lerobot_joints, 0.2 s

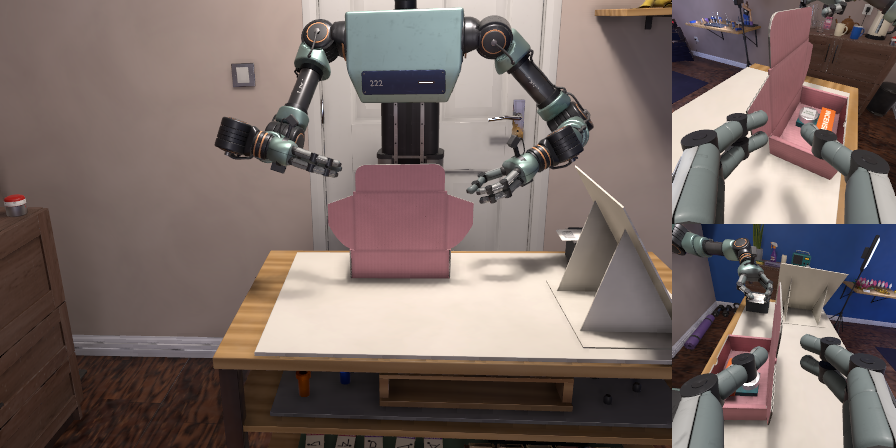R joints 33 13 76 86 -100 4, 568 -112 275, -2 95 -30, 98 9 20, 32, tips 0 -25 146, 12 24 147, -12 24 147. L joints -11 43 111 99 -53 25, 473 204 200, 45 -81 -38, -88 -48 0, 32, tips 0 25 145, 12 -24 146, -12 -24 146. Torso joints 772. Base. Camera 1880 167 592, -93 -20 -32, -20 98 -3
{"right_j1.pos": 32.6, "right_j2.pos": 13.0, "right_j3.pos": 75.8, "right_j4.pos": 86.2, "right_j5.pos": -99.8, "right_j6.pos": 4.4, "right_grip.pos": 25, "right_thumb_x.pos": 0.0, "right_thumb_y.pos": -24.8, "right_thumb_z.pos": 145.6, "right_index_x.pos": 11.5, "right_index_y.pos": 24.0, "right_index_z.pos": 147.0, "right_middle_x.pos": -11.5, "right_middle_y.pos": 23.8, "right_middle_z.pos": 147.0, "left_j1.pos": -10.9, "left_j2.pos": 42.6, "left_j3.pos": 111.4, "left_j4.pos": 99.3, "left_j5.pos": -53.2, "left_j6.pos": 24.9, "left_grip.pos": 25, "left_thumb_x.pos": 0.0, "left_thumb_y.pos": 25.2, "left_thumb_z.pos": 145.3, "left_index_x.pos": 11.5, "left_index_y.pos": -23.9, "left_index_z.pos": 146.4, "left_middle_x.pos": -11.5, "left_middle_y.pos": -23.6, "left_middle_z.pos": 146.3, "t1.pos": 772.0, "forward.pos": 0.0, "left.pos": 0.0, "turn_left.pos": 0.0}

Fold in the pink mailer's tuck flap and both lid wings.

{"right_j1.pos": 32.6, "right_j2.pos": 13.1, "right_j3.pos": 75.7, "right_j4.pos": 86.3, "right_j5.pos": -99.8, "right_j6.pos": 4.3, "right_grip.pos": 25, "right_thumb_x.pos": 0.0, "right_thumb_y.pos": -25.1, "right_thumb_z.pos": 145.7, "right_index_x.pos": 11.5, "right_index_y.pos": 24.0, "right_index_z.pos": 147.2, "right_middle_x.pos": -11.5, "right_middle_y.pos": 23.7, "right_middle_z.pos": 147.2, "left_j1.pos": -10.9, "left_j2.pos": 42.5, "left_j3.pos": 111.5, "left_j4.pos": 99.1, "left_j5.pos": -53.2, "left_j6.pos": 25.1, "left_grip.pos": 25, "left_thumb_x.pos": 0.0, "left_thumb_y.pos": 25.3, "left_thumb_z.pos": 145.3, "left_index_x.pos": 11.5, "left_index_y.pos": -23.7, "left_index_z.pos": 146.7, "left_middle_x.pos": -11.5, "left_middle_y.pos": -23.5, "left_middle_z.pos": 146.5, "t1.pos": 772.0, "forward.pos": 0.0, "left.pos": 0.2, "turn_left.pos": 0.0}
